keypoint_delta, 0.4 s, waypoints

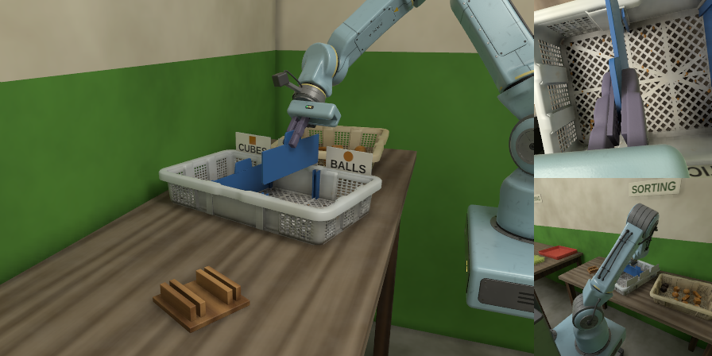R 47 215 938, -40 74 -54, -80 0 60, 3. Base. Camera 374, 0 30 95, 100 0 0

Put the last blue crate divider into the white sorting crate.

R500511501496500503504500497 B500500500
